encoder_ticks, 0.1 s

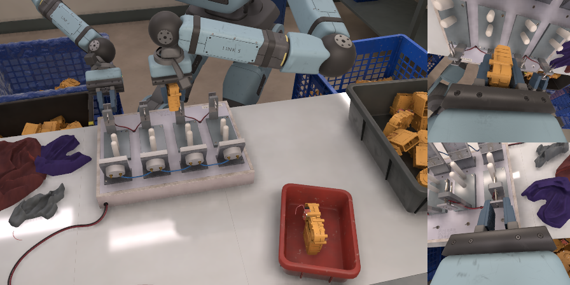R joints 73 20 -98 96 18 -36 67, 633 73 114, 61 61 -50, 71 -71 0, 19. L joints 65 45 -63 105 75 -104 101, 575 260 193, -1 1 -100, 71 -70 -1, 31. Torso joints 237. Camera 1174 775 753, -61 -40 -68, -55 84 0
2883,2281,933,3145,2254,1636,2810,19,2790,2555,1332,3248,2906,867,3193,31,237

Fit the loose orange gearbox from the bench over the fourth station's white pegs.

2883,2283,934,3146,2254,1638,2811,14,2813,2481,1321,3152,2882,868,3169,0,237
